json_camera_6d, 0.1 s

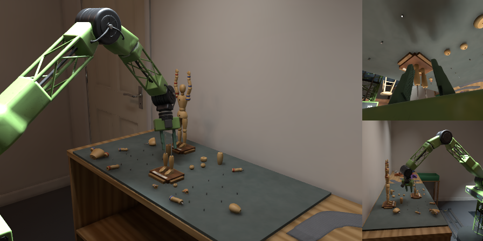R -51 128 1543, 12 99 -10, 96 -9 25, 40. Base. Camera 1487, 1 -96 -28
{"arm": {"position": [-0.051, 0.128, 1.543], "rotation": [-0.240, 0.123, 0.963, 0.964, -0.089, 0.252], "gripper": 0.040}, "base": [0.000, 0.000, 0.000]}

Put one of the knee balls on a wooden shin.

{"arm": {"position": [-0.001, 0.150, 1.545], "rotation": [-0.216, 0.122, 0.969, 0.970, -0.082, 0.227], "gripper": 0.040}, "base": [0.000, 0.000, 0.000]}
